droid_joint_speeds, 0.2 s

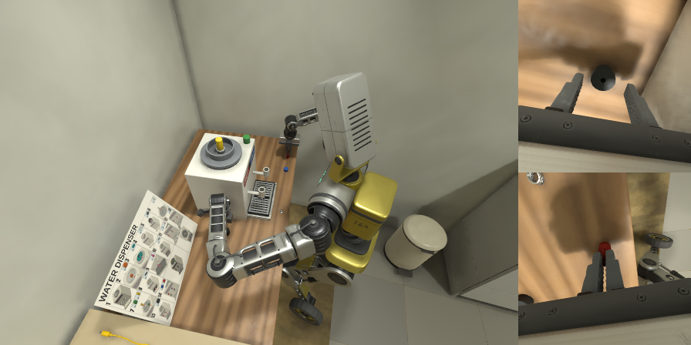R joints 85 70 -105 105 -97 72 -74, 401 -350 48, 0 0 -100, -94 -34 0, 6. L joints 73 51 -89 102 -103 81 -107, 433 228 46, 0 0 -100, 34 -94 0, 60. Torso joints 351. Base. Camera 7 610 1066, 34 -55 -76, -86 -51 -1

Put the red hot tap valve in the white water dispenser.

[0.07, 0.04, 0.05, 0.05, 0.04, 0.11, 0.00, 1.00, 0.00, 0.00, 0.00, 0.00, 0.00, 0.00, 0.00, 0.45, 0.000, 0.000, 0.000, 0.00]
